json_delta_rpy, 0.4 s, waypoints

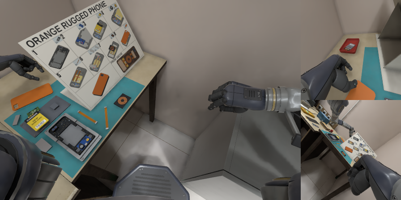R 349 -171 107, 23 40 -89, 11 90 43, 0, tips 21 44 80, 17 48 124, 6 43 74, -10 40 66, -22 39 60. L 475 552 59, 8 -41 -91, -99 -16 -1, 20, tips 15 -23 124, 15 -71 126, 6 -44 74, -10 -40 66, -21 -39 59. Base. Head 6 56. Camera 103 8 488, 55 6 -83, 11 -99 0

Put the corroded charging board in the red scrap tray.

{"right": {"position": {"x": -0.2, "y": -0.2, "z": -0.1}, "rotation": {"roll": 0.1, "pitch": 0.0, "yaw": 0.0}, "thumb": {"thumb_x": 0.0, "thumb_y": -0.2, "thumb_z": 0.5}, "index": {"index_x": 0.0, "index_y": 0.1, "index_z": 0.0}, "middle": {"middle_x": 0.0, "middle_y": -0.5, "middle_z": 0.5}, "ring": {"ring_x": 0.0, "ring_y": 0.0, "ring_z": -0.1}, "little": {"little_x": 0.0, "little_y": 0.0, "little_z": -0.1}}, "left": {"position": {"x": -96.1, "y": -15.0, "z": -5.5}, "rotation": {"roll": 1.1, "pitch": 0.3, "yaw": -26.2}, "thumb": {"thumb_x": 0.2, "thumb_y": 0.8, "thumb_z": 0.5}, "index": {"index_x": -0.4, "index_y": 1.1, "index_z": 0.0}, "middle": {"middle_x": -0.1, "middle_y": -0.2, "middle_z": 0.3}, "ring": {"ring_x": -0.1, "ring_y": 0.3, "ring_z": -0.5}, "little": {"little_x": 0.7, "little_y": 0.0, "little_z": -0.8}}, "base": {"forward": 0.0, "left": 0.1, "turn_left": 0.0}, "head": {"pan": -0.2, "tilt": -0.1}}
